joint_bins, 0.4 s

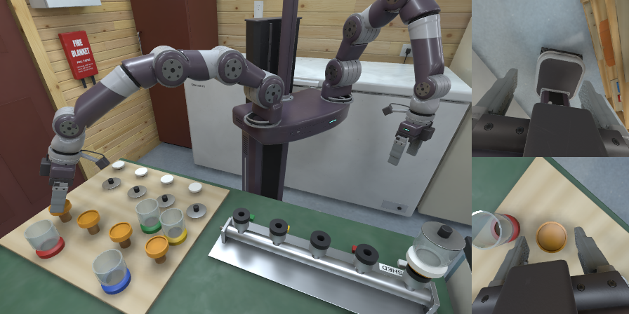R joints 94 56 15 47 0 36 0, 17 -831 87, -3 -42 -91, -100 7 0, 70. L joints -9 16 24 110 0 30 9, 391 133 95, 0 0 -100, 0 -100 0, 94. Torso joints 662. Base. Camera 695 -672 537, -72 42 -54, 51 86 -2

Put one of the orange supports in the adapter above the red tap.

128 144 123 116 128 129 128 190 128 128 128 128 128 128 128 255 128 128 128 128
